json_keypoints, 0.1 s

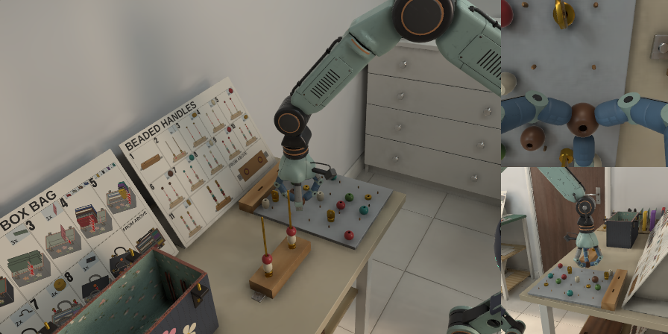R 525 11 852, -1 0 -100, 68 73 -1, 22, tips 0 -20 132, 15 9 132, -16 9 132. Base. Camera 231 906 1610, 35 -75 -56, -93 -36 -10
{"arm": {"points": [525.8, 10.9, 971.6, 510.7, -4.6, 851.8, 538.9, 26.0, 851.5], "thumb": [0.0, -20.2, 131.8], "index": [15.4, 9.2, 132.3], "middle": [-16.1, 8.7, 131.9]}, "base": [0.0, 0.0, 0.000]}

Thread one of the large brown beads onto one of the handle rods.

{"arm": {"points": [526.3, 25.7, 1016.4, 512.2, 11.6, 896.5, 537.9, 39.4, 896.2], "thumb": [0.0, -18.5, 130.7], "index": [12.7, 7.2, 130.9], "middle": [-14.2, 7.7, 130.9]}, "base": [-0.1, 0.0, 0.000]}
